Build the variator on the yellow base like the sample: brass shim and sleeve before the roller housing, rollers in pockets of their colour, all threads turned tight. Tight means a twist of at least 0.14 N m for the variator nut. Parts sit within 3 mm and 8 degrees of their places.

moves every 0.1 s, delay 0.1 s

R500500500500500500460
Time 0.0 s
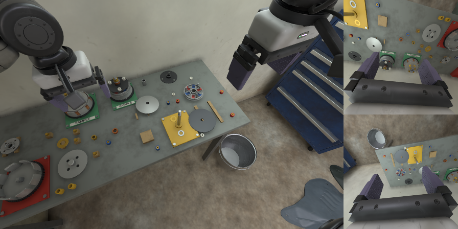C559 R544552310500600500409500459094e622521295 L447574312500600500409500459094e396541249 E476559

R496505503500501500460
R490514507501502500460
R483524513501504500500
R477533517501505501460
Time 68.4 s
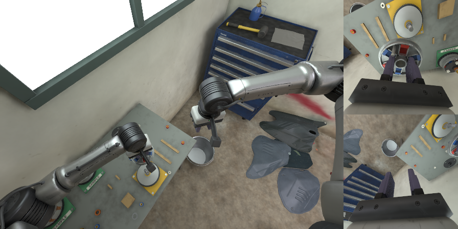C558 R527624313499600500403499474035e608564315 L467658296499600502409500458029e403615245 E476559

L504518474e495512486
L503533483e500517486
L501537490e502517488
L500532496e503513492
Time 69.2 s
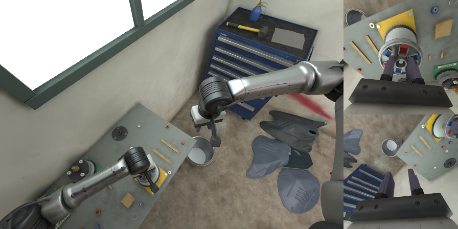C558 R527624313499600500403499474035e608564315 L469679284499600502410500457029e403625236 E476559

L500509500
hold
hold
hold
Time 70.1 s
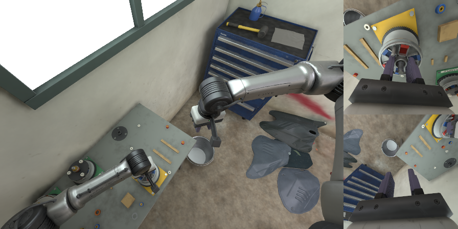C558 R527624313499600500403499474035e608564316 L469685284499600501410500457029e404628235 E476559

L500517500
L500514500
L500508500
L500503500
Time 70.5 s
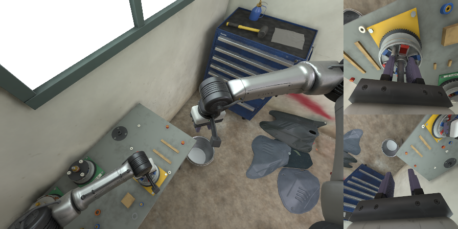C558 R527624313499600500403499474035e608564316 L469692284499600501410500457029e406630234 E476559

hold
hold
L500500500500500500510
L500500500500500500506
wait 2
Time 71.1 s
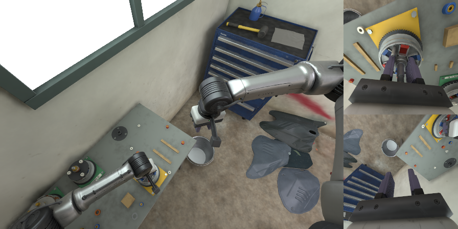C558 R527624313499600500403499474035e608564316 L469693284499600501410500457029e406631233 E476559

hold
hold
hold
hold
L500489500
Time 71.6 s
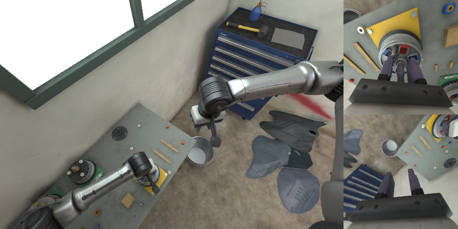C558 R527624313499600500403499474035e608564316 L469693284499600501410500457035e406631233 E476559

L500476500500500500495
L499463500500499500500e490484507
L498455498500498500500
L493453493501495501500
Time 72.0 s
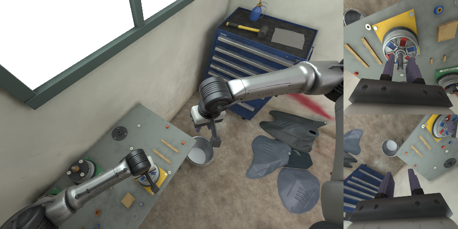C558 R527624313499600500403499474035e608564316 L469681284499600501410500456030e404627235 E476559

L487457486501491501500
L480470477500487501500
L474485470500484502500
L470498465501482502500
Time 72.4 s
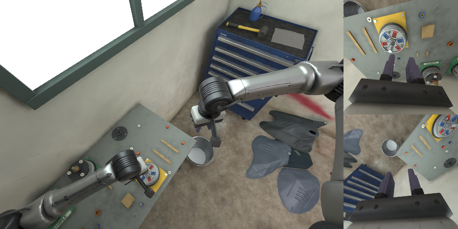C558 R527624313499600500403499474035e608564315 L462665276498600502418499443030e396621232 E476559

L469507464501482502500e475499460
L469515464501482502500e477499457
L469520464501482502500e480499454
L469524464501483502500
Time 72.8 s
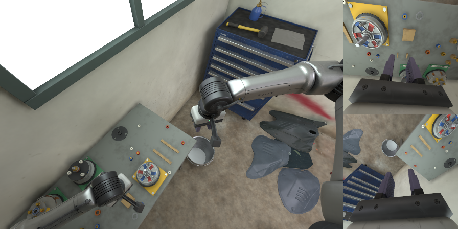C558 R527624313499600500403499474035e608564315 L448668260494600503437499422030e385621214 E476559

L469526465501483502500
L471528466501483502500
L472529467501484502500
L472531468501484502500
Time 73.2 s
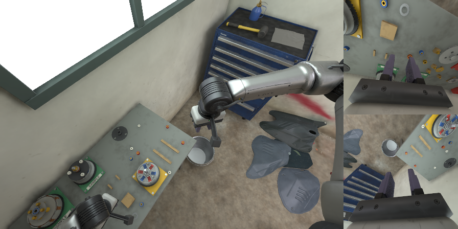C558 R527624313499600500403499474035e608564315 L435680245490599503459498409030e379620193 E476559

L472532469501484502500
L475532472501485501500e496493472
L479529476501487501500e498495479
L486522484501490501500e501499486
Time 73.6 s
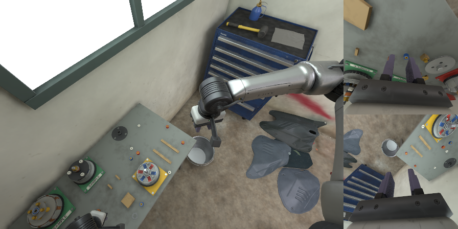C558 R527624313499600500403499474035e608564316 L424694232488599501482499402030e377617178 E476559

L493515492501493501500e502501493
L497507497
hold
hold
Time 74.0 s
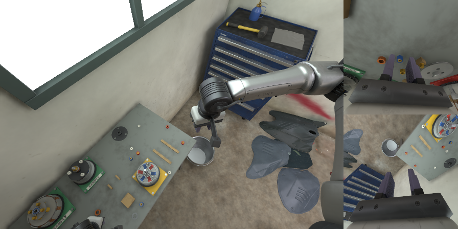C559 R528621314499600500403499475035e609561315 L421696230486599502489500401030e377614176 E476559

L500500500
L500502501
L500510501
L501517500
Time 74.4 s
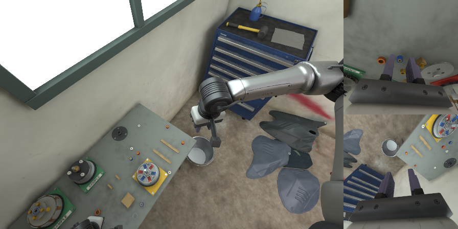C559 R528621314499600500403499475035e609561315 L421697230486599502489500401030e377614176 E476559

L502517500
L501513500
L499507500
L500502500
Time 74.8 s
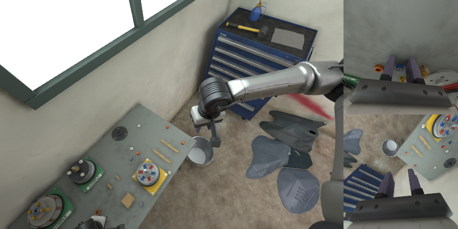C559 R528621314499600500403499475035e609561315 L421704230486599501489500401030e379618177 E476559

hold
L501500500500500500486
L500500500
hold
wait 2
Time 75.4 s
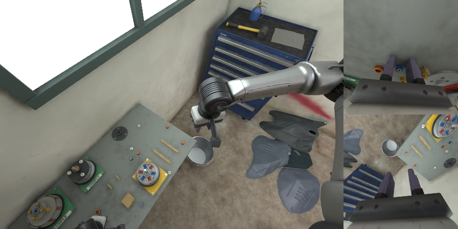C559 R528621314499600500403499475035e609561315 L422704230486599501489500401026e380618177 E476559

hold
hold
hold
L501489501500499498500
L504476504500498496500
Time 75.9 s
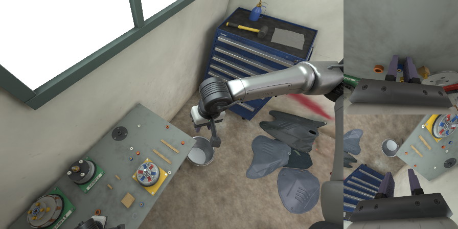C559 R528621314499600500403499475035e609561315 L422704230487599501489500401017e380618177 E476559

L508465511501496492500
L513459518501494488500e490484504
L518459524501494485500e491486508
L520462527502493483500e494490510
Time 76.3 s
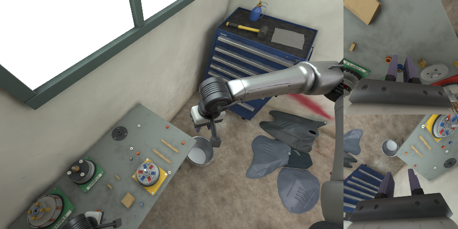C559 R528621314499600500403499475035e609561315 L426688236501600502496502400017e376612177 E476559

L521468527502493483500
L521471528501493484500
L522474529501493484500
L522476530502493483500
